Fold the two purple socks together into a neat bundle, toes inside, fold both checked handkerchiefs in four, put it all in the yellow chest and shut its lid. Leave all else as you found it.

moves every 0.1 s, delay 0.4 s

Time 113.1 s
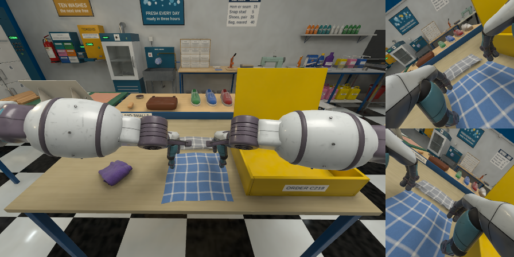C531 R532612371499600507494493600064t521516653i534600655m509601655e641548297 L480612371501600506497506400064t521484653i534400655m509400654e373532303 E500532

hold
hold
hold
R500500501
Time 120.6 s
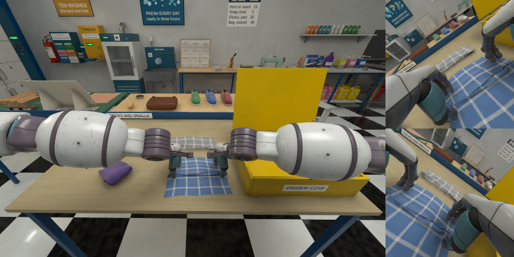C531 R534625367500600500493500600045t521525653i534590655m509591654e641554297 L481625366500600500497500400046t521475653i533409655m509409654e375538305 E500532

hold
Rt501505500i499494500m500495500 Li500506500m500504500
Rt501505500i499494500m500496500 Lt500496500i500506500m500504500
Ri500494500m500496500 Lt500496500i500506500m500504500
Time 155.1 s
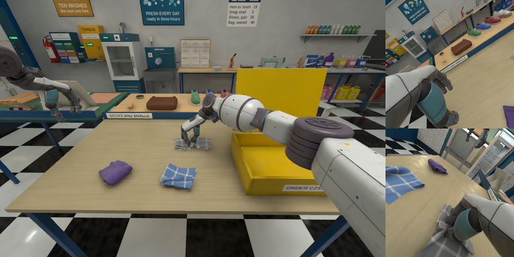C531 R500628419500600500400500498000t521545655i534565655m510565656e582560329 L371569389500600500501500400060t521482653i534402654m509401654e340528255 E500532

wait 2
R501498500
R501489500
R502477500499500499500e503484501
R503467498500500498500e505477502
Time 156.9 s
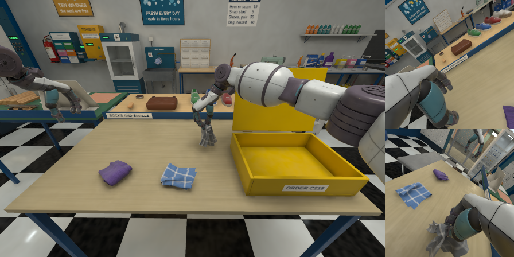C531 R518595412512599500401512498000t521549654i534564655m510564656e598538325 L371569389500600500501500400060t521482653i534402654m509401654e340528254 E500532

hold
hold
hold
hold
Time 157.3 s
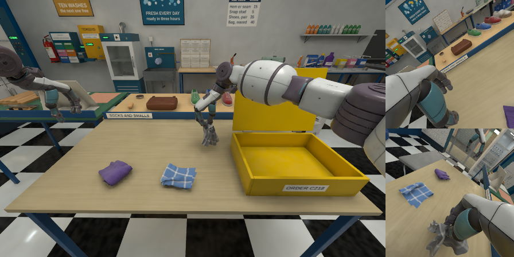C531 R520594411514599500401514498000t521549654i534564655m510564656e600537324 L371569389500600500501500400060t521482653i534402654m509401654e340528254 E500532

hold
hold
hold
hold
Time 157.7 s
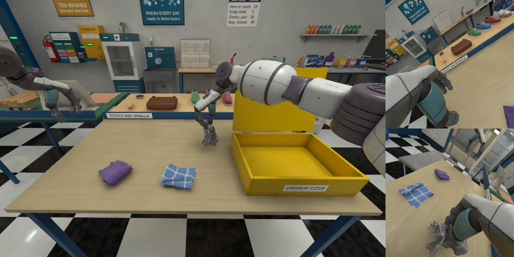C531 R520594411514599500401514498000t521549654i534564655m510564656e600537324 L371569389500600500501500400060t521482653i534402654m509401654e340528254 E500532

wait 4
R493507500500500498500
R485514500500500496500
R478521500500500495500e480502508
R474523500500500494500e476500508
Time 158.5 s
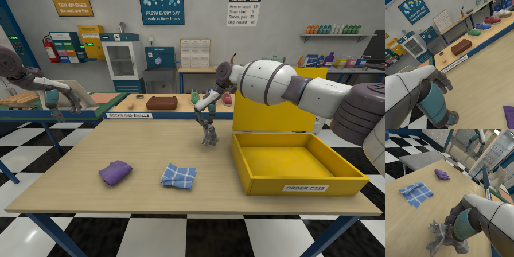C531 R520594411514599500401514498000t521549654i534564655m510564656e600537324 L371569389500600500501500400060t521482653i534402654m509401654e340528254 E500532

R472525500500500494500
R471524499501500495500
R470525499501500495500
R469523500501500495500
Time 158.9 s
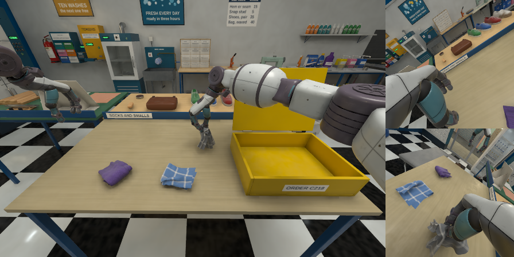C531 R514600411519598500402519498000t521549654i534564655m510564656e595538326 L371569389500600500501500400060t521482653i534402654m509401654e340528254 E500532

R468523500500500495500e466505507
R468523500500500495500e465504506
R467520500501500496500
R467519499501500497500
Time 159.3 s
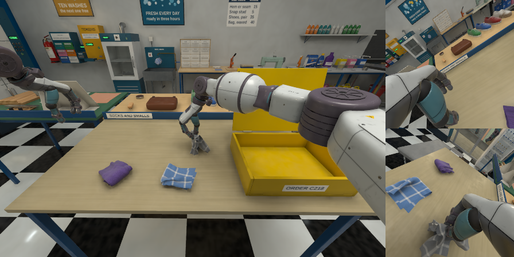C531 R502611411527596500404527498000t521549654i534564655m510564656e584541329 L371569389500600500501500400060t521482653i534402654m509401654e340528254 E500532

R470516500
R474514500
R480511500
R485507500e486501500
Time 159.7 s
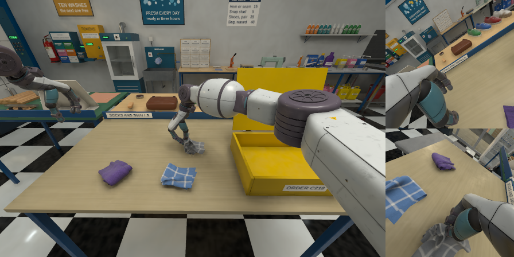C531 R487620411534594500406534499000t521549654i534564655m510564656e566544332 L371569389500600500501500400060t521482653i534402654m509401654e340528254 E500532

R492503500t502517493i498496497m499494495
Rt501499498i500509500m499508498
Rt500485499i499511499m499516499
Rt500481500i500515500m500518500
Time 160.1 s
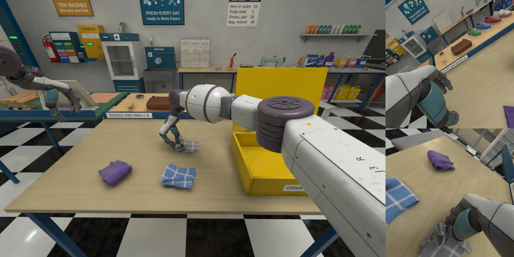C531 R479625411534594500406534499000t521549654i534564655m510564656e558547332 L371569389500600500501500400060t521482653i534402654m509401654e340528254 E500532

Rt500485501i500513501m500512501
Rt500495500i501508501m500504500
hold
hold
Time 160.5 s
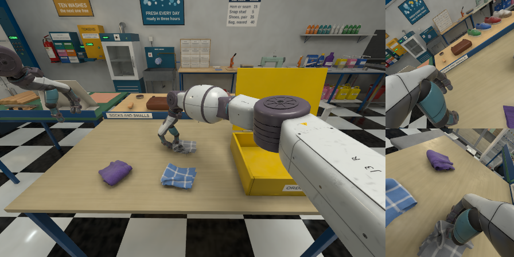C531 R477625411534594500406534499013t521542653i533573654m509576654e556547333 L371569389500600500501500400060t521482653i534402654m509401654e340528254 E500532

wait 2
R490500500
R479498500t500498500i500502500m500502500
R472489499500499504500t500494500i500505500m500506500
R474477499500500508500t500493500i500507500m500507500
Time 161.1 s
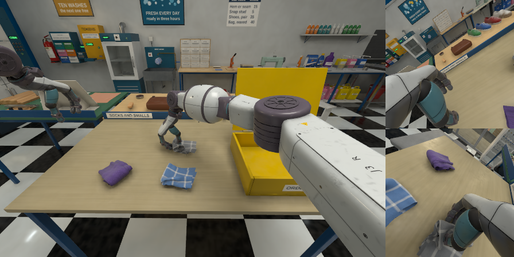C531 R478625411534594500406534499031t521533653i534584655m509583654e556547333 L371569389500600500501500400060t521482653i534402654m509401654e340528254 E500532

R486464501500500511500i500505500e510489500
R500458502500500512500e523486500
R516466506500500513500
R525483508500500513500
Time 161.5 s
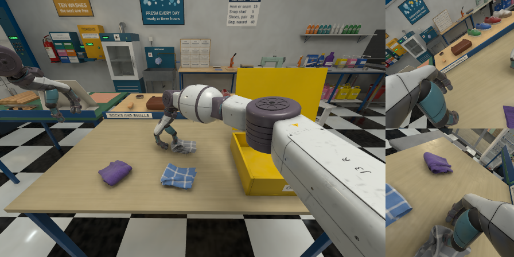C531 R471624410532595500405532498035t521531653i534586655m509586654e551548332 L371569389500600500501500400060t521482653i534402654m509401654e340528254 E500532

R527500510499500513500
R521509508499500512500
R512509505500500508500
hold
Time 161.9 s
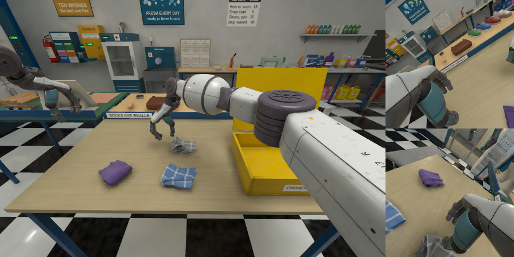C531 R468609412516599500401516498045t521526653i534591655m509591654e558544333 L371569389500600500501500400060t521482653i534402654m509401654e340528255 E500532

hold
hold
hold
hold
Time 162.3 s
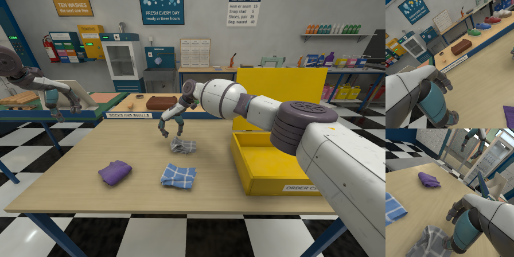C531 R476610415501600500400501499045t521526653i534591655m509591654e570550331 L371569389500600500501500400060t521482653i534402654m509401654e340528254 E500532

hold
R501500499
hold
hold
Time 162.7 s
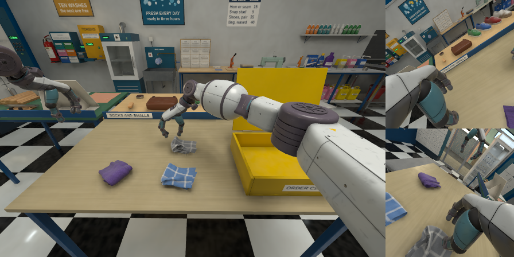C531 R476610415500600500400500498045t521526653i534591655m509591654e570551332 L371569389500600500501500400060t521482653i534402654m509401654e340528254 E500532

hold
R499510504499504500500
R497519507500509500500e500505500
R497528508500511500500e501508499
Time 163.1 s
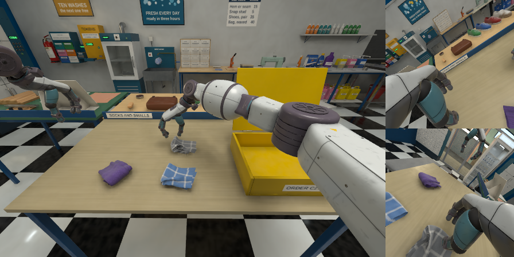C531 R476610414500600500400500498045t521526653i534591655m509591654e571551332 L371569389500600500501500400060t521482653i534402654m509401654e340528254 E500532

R498529508500511500500e501510499
R499528505500509501500e502512499
R499524502501506500500
R500518501
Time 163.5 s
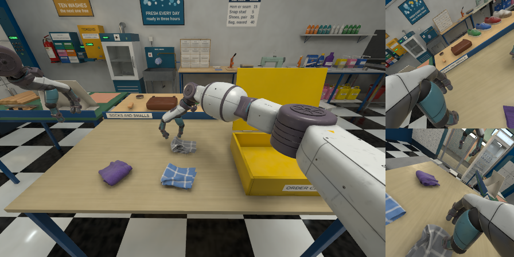C531 R476614416500600500400500504045t521526653i534591655m509591654e570552332 L371569389500600500501500400060t521482653i534402654m509401654e340528254 E500532

R500513500
R500506500
R500504500t500501500i500498500m500499500
Rt500504500i500495500m500495500
